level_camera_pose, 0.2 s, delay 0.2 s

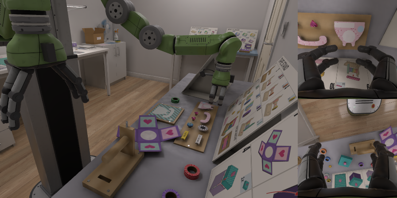R -207 179 346, 0 100 0, 60 0 80, 126, tips 18 -74 147, 18 74 147, -18 74 147, -18 -74 147. L 311 340 729, 0 100 0, 44 0 90, 44, tips 18 30 131, 18 -30 131, -18 -30 131, -18 30 131. Base. Camera 1186, 1 41 91, 100 -3 0
R448545336500600500560500580126t500500500i500500500m500500500r500500500 L578585432500600500544500590044t500500500i500500500m500500500r500500500 B500500500

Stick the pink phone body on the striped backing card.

L578587433500600500544500590044t500500501
